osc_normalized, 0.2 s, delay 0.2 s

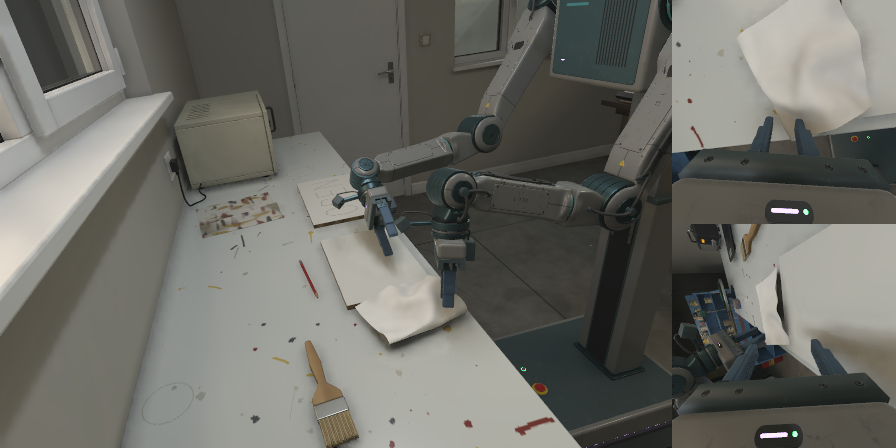R 693 90 78, 0 87 -50, 0 -50 -87, 76. L 652 296 56, 13 21 -97, -34 -91 -24, 31. Camera 949 892 565, -15 -88 -45, -97 22 -11

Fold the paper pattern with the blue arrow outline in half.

[0.000, 0.000, 0.000, 0.000, 0.000, 0.000, -0.38, -0.016, -0.006, -0.002, 0.011, -0.007, 0.215, 0.44]
